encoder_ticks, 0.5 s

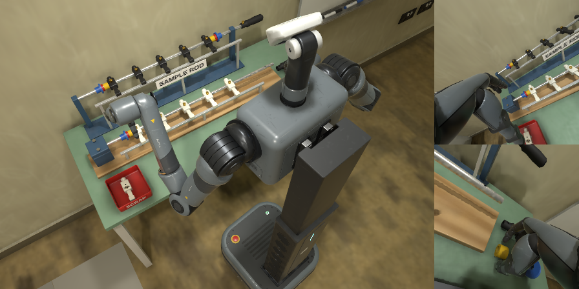R joints -13 40 -6 87 21 -37 28, 457 -507 27, 0 -1 -100, 95 -32 0, 26, tips 17 17 124, 26 75 125, 6 44 75, -13 40 67. L joints 8 20 13 137 24 -109 8, 468 336 372, 0 0 -100, -100 0 0, 96, tips 17 13 122, 29 -106 123, 6 -107 125, -18 -107 121. Torso joints 834. Base. Camera -323 515 1390, 44 -30 -85, -63 -78 -4
1896,2498,1981,3042,2292,1628,2371,26,17,17,124,26,75,125,6,44,75,-13,40,67,2142,2281,2195,3604,2321,812,2142,96,17,13,122,29,-106,123,6,-107,125,-18,-107,121,834,0,0,2048

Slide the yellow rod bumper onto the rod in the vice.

1903,2489,1977,3024,2285,1639,2369,17,17,26,124,25,67,125,6,44,76,-13,40,67,2142,2281,2196,3604,2321,812,2142,96,17,13,122,29,-106,123,6,-107,125,-18,-107,121,834,0,0,2048
